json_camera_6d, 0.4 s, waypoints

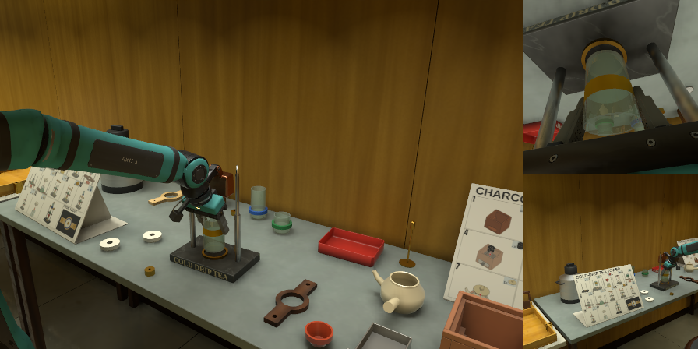R -131 147 1141, 23 71 66, -85 -18 49, 59. Base. Camera 610, 1 -95 -32
{"arm": {"position": [-0.131, 0.147, 1.141], "rotation": [-0.465, 0.678, -0.569, -0.855, -0.177, 0.488], "gripper": 0.059}, "base": [0.000, 0.000, 0.000]}

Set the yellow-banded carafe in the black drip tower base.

{"arm": {"position": [-0.131, 0.155, 1.146], "rotation": [-0.465, 0.678, -0.569, -0.855, -0.177, 0.488], "gripper": 0.049}, "base": [0.000, 0.000, 0.000]}
